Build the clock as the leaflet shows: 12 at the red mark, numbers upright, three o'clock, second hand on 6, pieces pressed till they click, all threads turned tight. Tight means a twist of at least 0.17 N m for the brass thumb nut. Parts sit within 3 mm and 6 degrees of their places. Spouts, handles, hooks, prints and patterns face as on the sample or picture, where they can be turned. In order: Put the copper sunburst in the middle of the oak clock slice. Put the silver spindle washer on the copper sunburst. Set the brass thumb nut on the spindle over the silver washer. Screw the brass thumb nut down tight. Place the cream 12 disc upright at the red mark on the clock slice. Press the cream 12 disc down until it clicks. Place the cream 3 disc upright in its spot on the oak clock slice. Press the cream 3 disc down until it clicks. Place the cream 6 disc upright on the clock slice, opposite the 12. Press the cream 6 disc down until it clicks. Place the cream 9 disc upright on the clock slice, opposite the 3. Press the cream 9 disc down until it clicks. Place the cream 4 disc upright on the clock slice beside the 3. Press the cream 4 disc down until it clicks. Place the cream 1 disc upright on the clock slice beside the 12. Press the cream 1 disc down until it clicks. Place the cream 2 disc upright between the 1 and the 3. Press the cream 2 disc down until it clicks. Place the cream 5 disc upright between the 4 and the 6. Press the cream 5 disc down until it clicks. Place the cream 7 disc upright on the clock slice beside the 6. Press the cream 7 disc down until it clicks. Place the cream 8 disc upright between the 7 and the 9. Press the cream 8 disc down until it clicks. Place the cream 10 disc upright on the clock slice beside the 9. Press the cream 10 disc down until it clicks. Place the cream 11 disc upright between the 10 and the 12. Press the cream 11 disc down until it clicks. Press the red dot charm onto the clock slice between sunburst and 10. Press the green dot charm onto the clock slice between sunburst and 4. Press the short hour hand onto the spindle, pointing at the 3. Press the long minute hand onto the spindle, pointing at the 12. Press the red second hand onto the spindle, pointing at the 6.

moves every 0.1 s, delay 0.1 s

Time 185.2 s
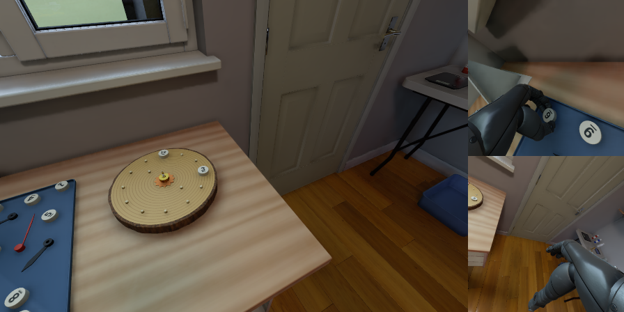C541 R595529273500600501504499600096t515488623i521606624m504606625r487607622l472604602e634542221 L325615315500600500599500486024t515473624i524434625m506434625r490460563l479461557e361560233 E503529

L501498500l501499498
L501496500r500500497l500499498
L501490500500501500500
L502482500r500499497l500500498
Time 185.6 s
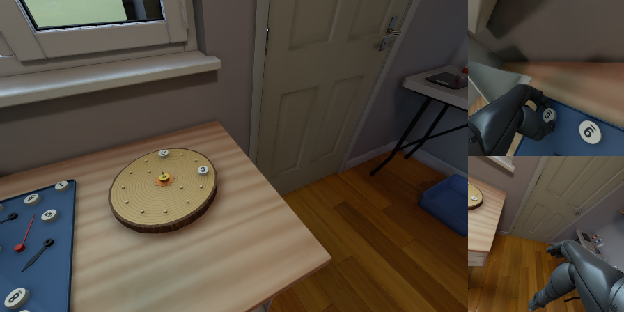C541 R595529273500600501504499600096t515488623i521606624m504606625r487607622l472604602e634542221 L325614315500600500599500486024t515473624i524434625m506434626r490460560l479460554e361560233 E503529

L511476500500507500500
L528473501500518500500r500499498l500499498
L545474501500529500500
L557479502500537500500
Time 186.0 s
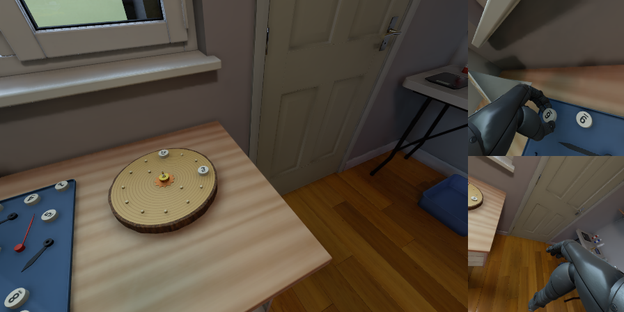C541 R595529273500600500504500600096t515488623i521606624m504606625r487607622l472604602e634542221 L333604316500600500595500469024t515473624i524434625m506434626r490459558l479459552e361558230 E503529

L562484503500540499500r499499499l500499499
L565488503500542499500e499497482
L566491503500543499500e500500487
L567493503500544499500t501487497r500498499e500501493
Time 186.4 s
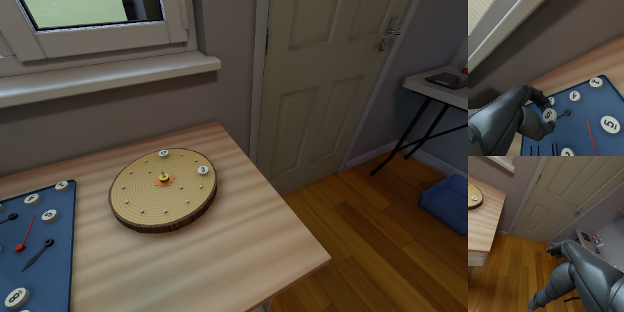C541 R595530273500600501504499600096t515488623i521606624m504606625r487607622l472604602e634542221 L361598318500600500557500418023t515473624i524434625m506434626r490458556l478458551e360556220 E503529

L566495503500543499500
L566495504500543499500
L566496504500543499500
L567498504500544499500
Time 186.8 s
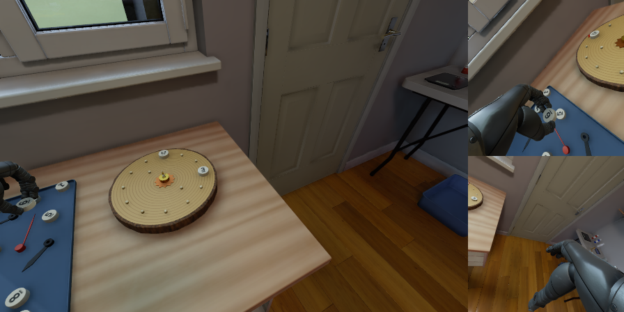C541 R595530273500600501504499600096t515488623i521606624m504606625r487607622l472604602e634542221 L385597319500600500507500400024t515473624i524434625m506435625r490457556l478458551e360556221 E503529

L565499504500543499500
L566500504500544499500
L566500504500544499500
L566501504500543499500
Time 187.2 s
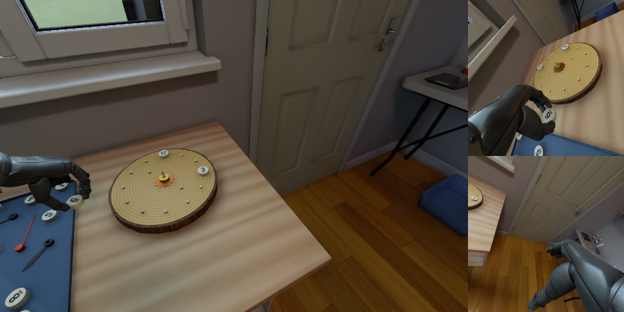C541 R595530273500600501504499600096t515488623i521606624m504606625r487607622l472604602e634542221 L412596320499600500448500415024t515473624i524434625m506435625r490457556l478458551e361558231 E503529

L566503503500542500500e515507554
L565505503500542500500
L561506503500540500500
L556508502500537499500
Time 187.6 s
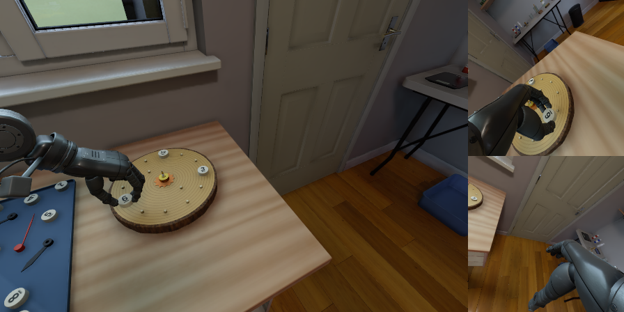C541 R595529273500600501504499600096t515488623i521606624m504606625r487607622l472604602e634542221 L439598322499600500409499459024t515473624i524434625m506435625r490457556l478458551e366561253 E503529

L543511501500529499500
L527515500500519499500
L513514500500509500500
L504509499
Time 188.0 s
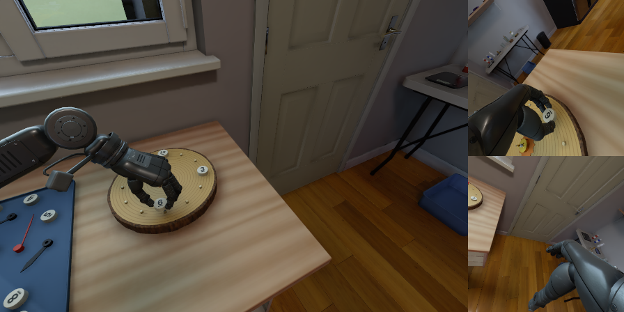C541 R594529273500600500504500600096t515488623i521606624m504606625r487607622l472604602e633542220 L455604323500600500400500495024t515473624i524434625m506435625r490457556l478458551e377566271 E503529

L500504499
hold
hold
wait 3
L498499499
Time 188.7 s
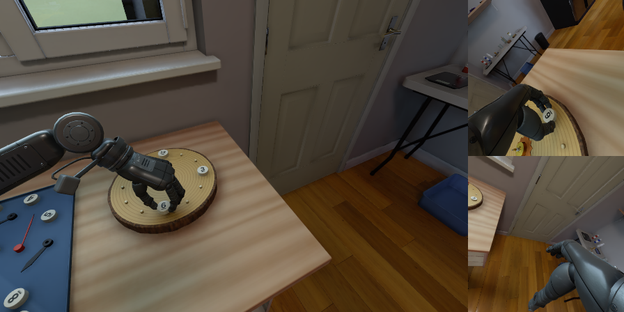C541 R595529273500600500504500600096t515488623i521606624m504606625r487607622l472604602e633542220 L455605323500600500400500496024t515473624i524434625m506435625r490457556l478458551e377567271 E503529

hold
hold
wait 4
L499501498500498499500
L499503498501497499500
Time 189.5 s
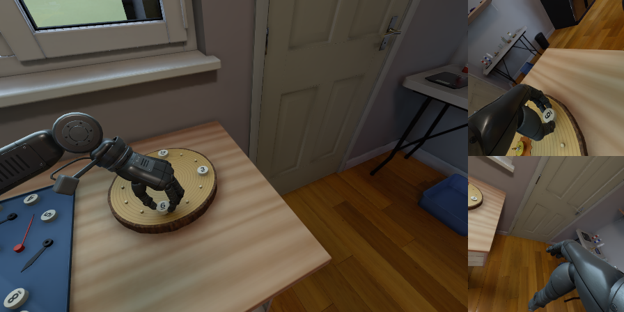C541 R595529273500600500504500600096t515488623i521606624m504606625r487607622l472604602e633542220 L455605323500600500400500495024t515473624i524434625m506435625r490457556l478458551e376567270 E503529

L498504498
L499505499
L499504500
L500504500
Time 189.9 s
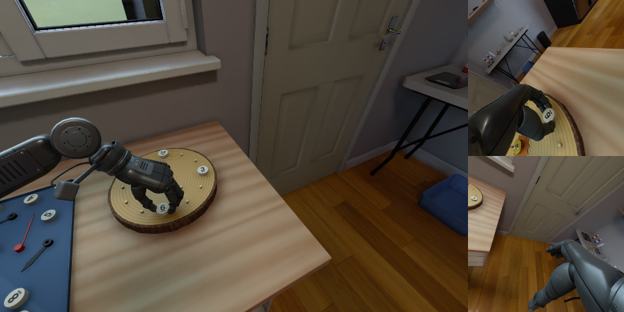C541 R595529273500600500504500600096t515488623i521606624m504606625r487607622l472604602e634542221 L454607322500600501400500493023t515473624i524434625m506435625r490457556l478458551e376568269 E503529

hold
hold
hold
hold
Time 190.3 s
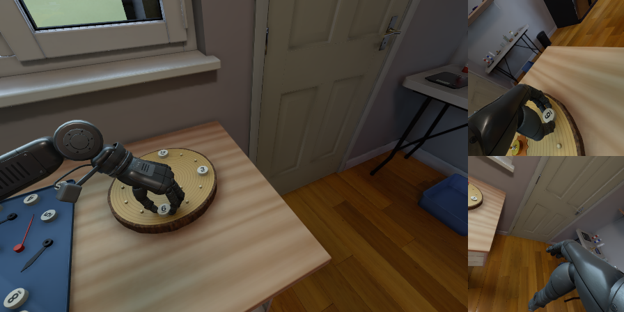C541 R595530273500600500504500600096t515488623i521606624m504606625r487607622l472604602e633542220 L454608322500600500400500493023t515473624i524434625m506435625r490457556l478458551e376568269 E503529

Lt501490498i499505499m500505498
L499498499t500497499i500502499m500502499
Lt500501500i500499500m500499500
L499497499t500501500i500499500m500499500
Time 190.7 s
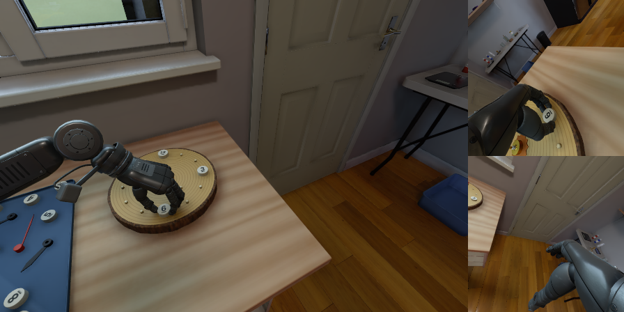C541 R595529273500600500504500600096t515488623i521606624m504606625r487607622l472604602e633542220 L454608322500600500400500493025t515474624i524434625m506434626r490457556l478458551e376568269 E503529

L499496499t500502500i500498500m500498500
L499494499t500503500i500498500m500498500
L499491499t500504500i500496500m500496500
L500490499t500496500i499503500m500504499r500503510l501503509e500493501
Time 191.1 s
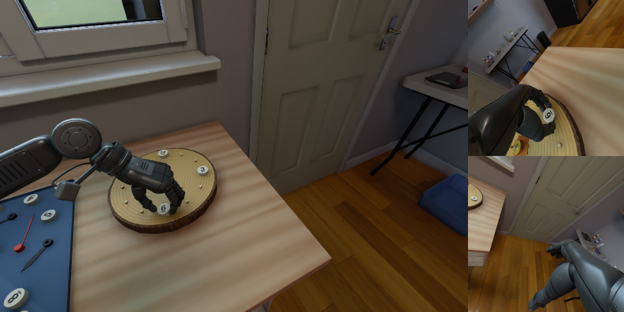C541 R595529273500600500504500600096t515488623i521606624m504606625r487607622l472604602e633542220 L454607322500600500400500493029t515476624i524432625m506431626r490457556l478458551e376568269 E503529

L500492499t500490500i499507500m500506499
Lt500489500i500511500m500506500
L499498500t500495500i500505500m500505500l500500502
L500498500t500497500i500504500m500505500
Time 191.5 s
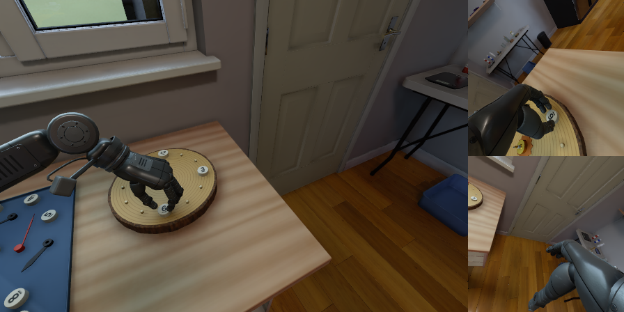C541 R595530273500600500504500600096t515488623i521606624m504606625r487607622l472604602e633542220 L454604322500600501400500493018t515469624i524437626m506436625r490460565l479461559e376566270 E503529

Lt500498499m500502499
L500499499t501493498i499504499m500502499r500500499l500500498
L499500499t500499500i500501500r500500501l501500500
L499501499t500496499i500503499m500503500r500500499l500500499
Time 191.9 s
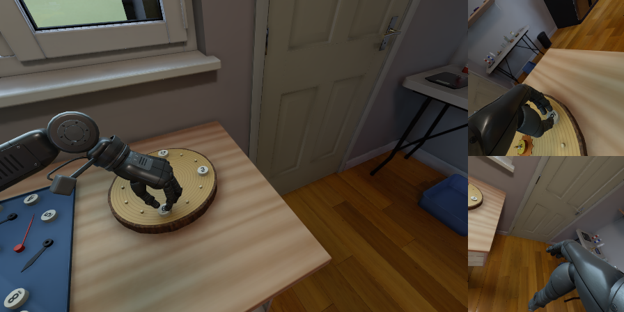C541 R595530273500600500504500600096t515488623i521606624m504606625r487607622l472604602e633542220 L454604322500600500400500493009t515465624i523441625m506439625r490460566l479461559e376566270 E503529

L499502499t500493498i500504499m500505499r500500497l500500498
L500503499t500501501i500499500m500499501r500500501l500500501
L500505499t500504502m500498501r500500502
L500506499m500498501r500500502
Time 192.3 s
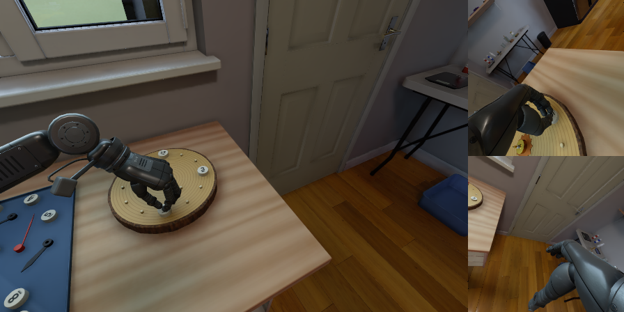C541 R595530273500600500504500600096t515488623i521606624m504606625r487607622l472604602e633542220 L454605322500600500400500493001t515460623i523444624m506443624r490460564l478461558e376566270 E503529

L499506499
L499508500t500504501i501498501
L499511500
L499513500t500505500
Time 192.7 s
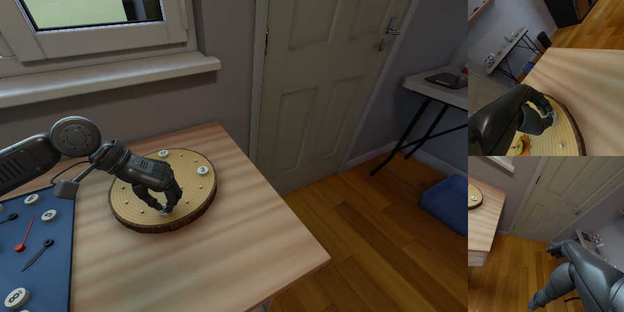C541 R595530273500600501504499600096t515488623i521606624m504606625r487607622l472604602e633542221 L454606323501600501400501493006t515462624i523442625m506441625r490460566l479461560e376567270 E503529

L498514499t500505500
Lt499506501i500498501
Li500497501
Lt500501501i500499501m500501500
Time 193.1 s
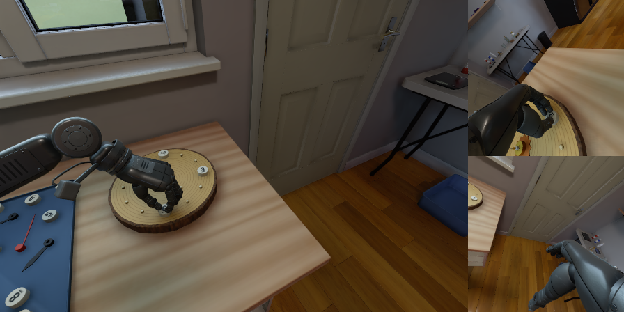C541 R594530274500600501504499600096t515488623i521606624m504606625r487607622l472604602e633542221 L455606323501600501400501493007t515465623i523443625m506441625r490460566l479461560e376567270 E503529

L497513500t501495499i500501500m500503499r500500498l500500498
L497510500t501491498i499504499m500505498r500500497l501500497
L497504500i499503499r500500497
L497499500t501495498i500501499m500500499
L497496500t500508501i501494500m500492501r500500501l500500501
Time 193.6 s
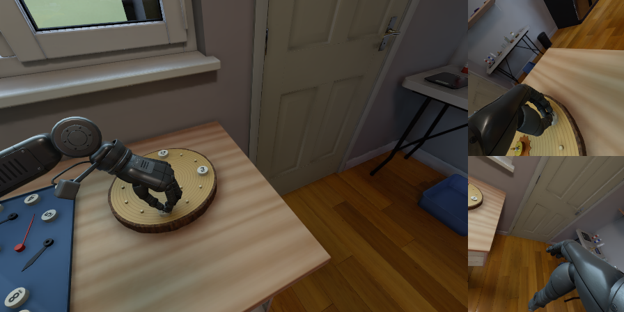C541 R595530273500600501504500600096t515488623i521606624m504606625r487607622l472604602e633542221 L455606322501600500400501493000t516457622i523444625m506446623r490460563l479461557e376567270 E503529

L498494500t499519503i501485501m500484502r500500502l500500502
L499494499t499521503i501483501m500483502
L500496499r500500502l500500502
L500497499i500495500l500500501
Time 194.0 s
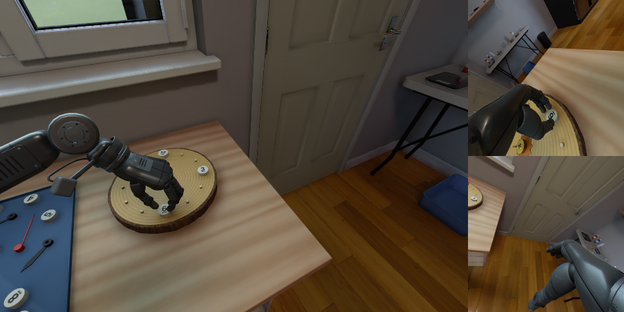C541 R595529273500600501504499600096t515488623i521606624m504606625r487607622l472604602e634542220 L454604322500600500400500493026t515472624i524432625m506432625r490460565l479461559e376566270 E503529

hold
hold
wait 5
L499498499
L497495500
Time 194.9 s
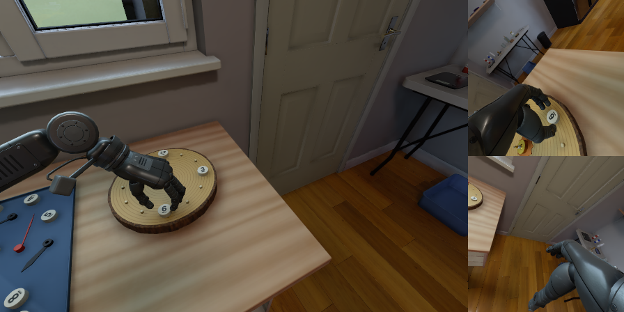C541 R595530273500600500504500600096t515488623i521606624m504606625r487607622l472604602e633542220 L454604322500600501400500493038t515480625i524427625m506427625r490460566l479461560e376566270 E503529

L490491500499499500500
L481488500499497500500
L466487501500495500500
L453488502501494500500
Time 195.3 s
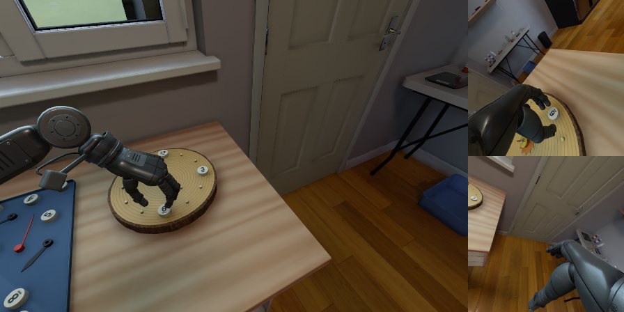C541 R595530273500600500504500600096t515488623i521606624m504606625r487607622l472604602e633542220 L451601322500600500400500491038t515480625i524427625m506427625r490460566l479461560e374565268 E503529

L442490502500493500500e482491470
L436492503500492500500
L432494504500492500500
L430497504500492501500
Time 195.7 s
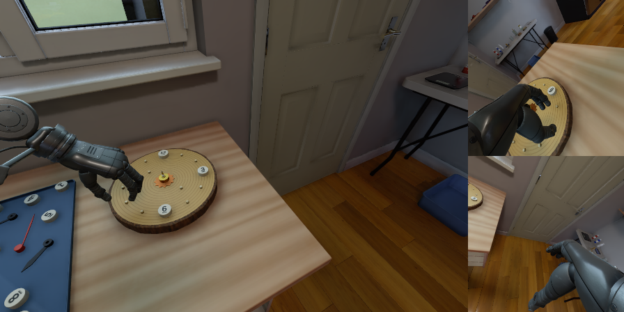C541 R595530273500600501504499600096t515488623i521606624m504606625r487607622l472604602e634542221 L429597324501600500402501481038t515480625i524427625m506427625r490460566l479461560e368562256 E503529

L431498503500492501500
L431500503499491501500
L432501503500491500500
L431502504500491500500
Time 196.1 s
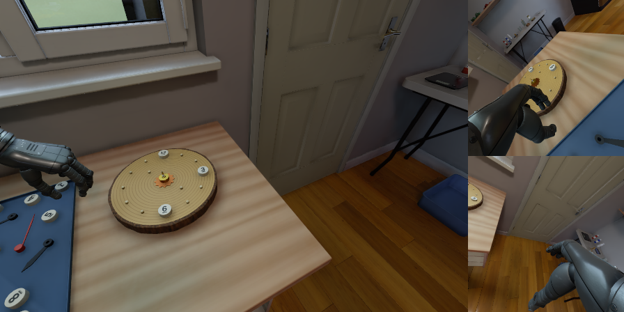C541 R595530273500600501504499600096t515488623i521606624m504606625r487607622l472604602e634542221 L400596325500600500405500470038t515480625i524427625m506427625r490460566l479461560e364561247 E503529

L432504504500492501500e500498499
L433506504500492501500e502498506
L434508504500492501500e504498514
L435511504500492501500
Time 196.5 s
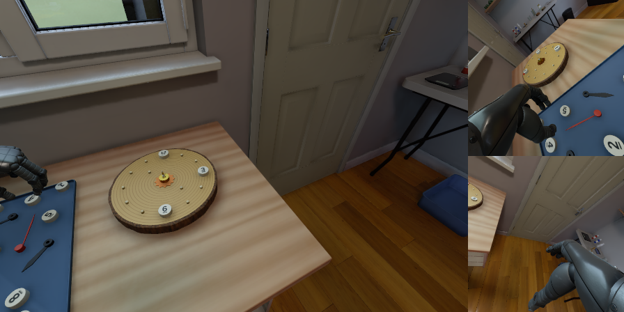C541 R595530273500600501504499600096t515488623i521606624m504606625r487607622l472604602e634542221 L371598327501600500409501458038t515480625i524427625m506427625r490460566l479461560e364561246 E503529

L444513504500493501500
L454515504500494501500
L467517503500496501500
L479518502
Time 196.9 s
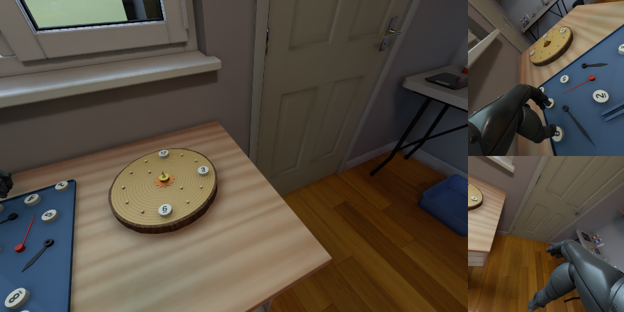C541 R595530273500600501504499600096t515488623i521606624m504606625r487607622l472604602e634542221 L348604327501600500414501449038t515480625i524427625m506427625r490460566l479461560e368561256 E503529

L490515501500499502500
L497509501
hold
L501500500500500500500
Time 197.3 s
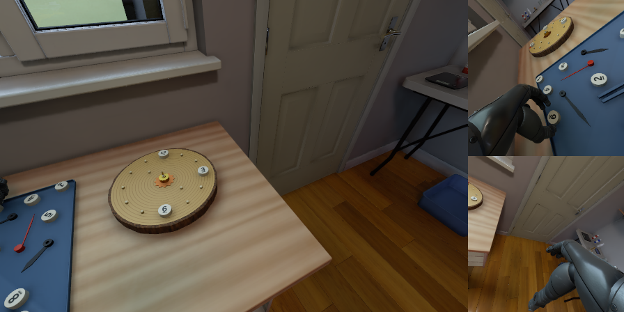C541 R595530273500600500504500600096t515488623i521606624m504606625r487607622l472604602e634542220 L342610328500600500415500447038t515480625i524427625m506427625r490460566l479461560e372562264 E503529

hold
hold
hold
hold
hold
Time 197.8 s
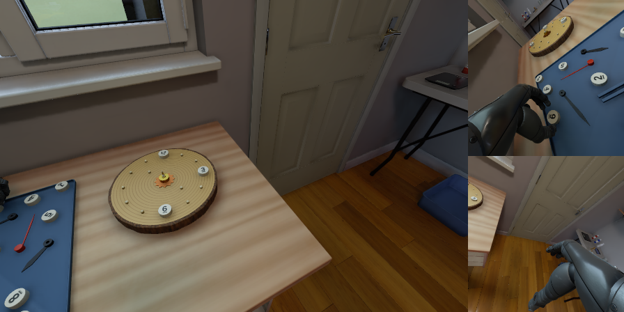C541 R595530273500600500504500600096t515488623i521606624m504606625r487607622l472604602e634542221 L342610328500600500415500447038t515480625i524427625m506427625r490460566l479461560e372562265 E503529

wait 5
L501500499
L502502499
L501506499
L501509499t500496500i500502500m500503500
L501508500t500494500i500504500m500505500
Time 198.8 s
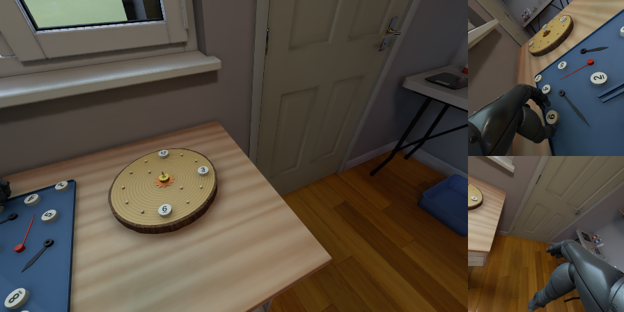C541 R595530273500600500504500600096t515488623i521606624m504606625r487607622l472604602e634542221 L342612328500600500415500447038t515480625i524427625m506427625r490460566l479461560e372563264 E503529

L501504500t500494500i500504500m500505500
L501501500t500495500i500504500m500505500
Lt500495500i500504500m500505500
Lt500500499i500504500m500501500
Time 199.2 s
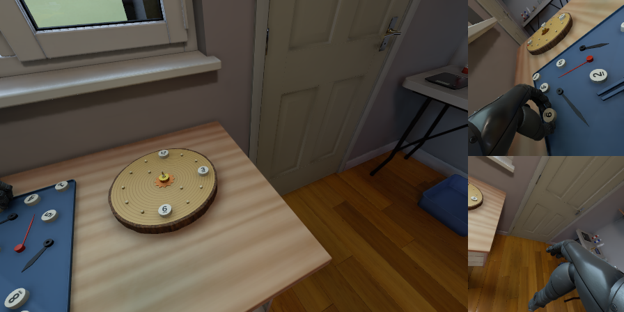C541 R595530273500600500504500600096t515488623i521606624m504606625r487607622l472604602e634542220 L342615328500600500415500447027t515474625i524431625m506432626r490460566l479461560e372564264 E503529

Li500502500
Lt501494499m500503499r500500499
Lt501488498i499502499m500505498r500500497l500500498
Ll501500497
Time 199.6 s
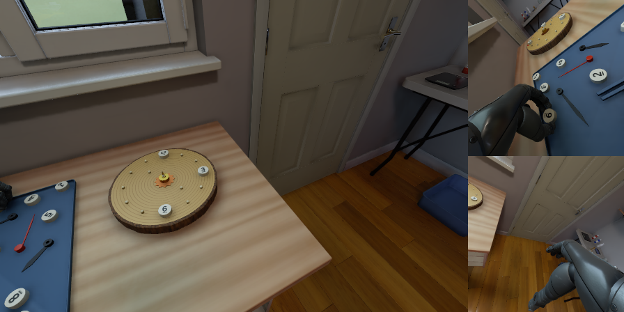C541 R595530273500600500504500600096t515488623i521606624m504606625r487607622l472604602e634542221 L342615328500600500415500447026t515474624i524433625m506433625r490460566l479461560e372564264 E503529

Li499504499r500500497
Lm500505498r500500497l501499497
L500498499m500506498r500500497
L500496499r500500497l500500498
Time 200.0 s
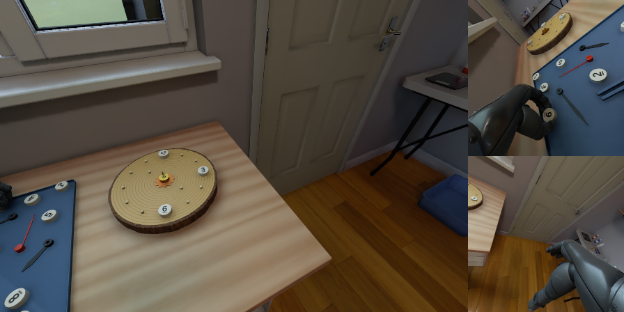C541 R595530273500600500504500600096t515488623i521606624m504606625r487607622l472604602e634542221 L342615328500600500415500447024t515472624i524433625m506433625r490460562l479461556e372564264 E503529

L501490499r500500497l500500498
L502482499500499500500
L505478500500494500500r500499498l500499498
L510479502500487501500
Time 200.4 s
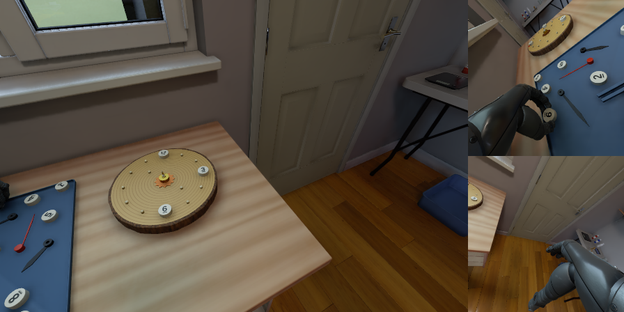C541 R595530273500600500504500600096t515488623i521606624m504606625r487607622l472604602e634542220 L342610328500600500416500446024t515472624i524433625m506433625r490460559l479460553e370563260 E503529

L514482501500483501500t500490497r500499498l500499498
L518483501500480500500
L523485503500474499500t500489497i500505499r499499499l500499499
L529486504500467499500
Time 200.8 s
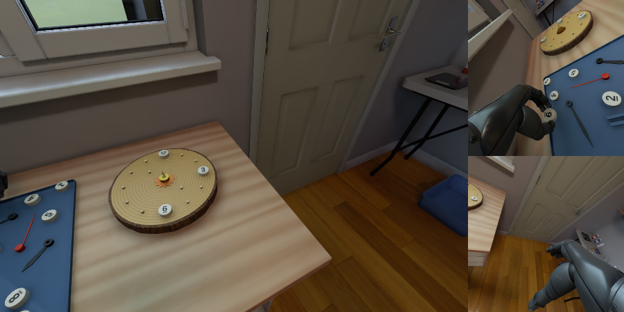C541 R595530273500600500504500600096t515488623i521606624m504606625r487607622l472604602e634542221 L347604329499600499429499429024t515472624i524433625m506433625r490459557l478459552e365562248 E503529

L532488504501464500500t501488497m499507498r499498499
L533490504501462500500t501487497i499506499
L534492505501462499500
L534493505500462499500
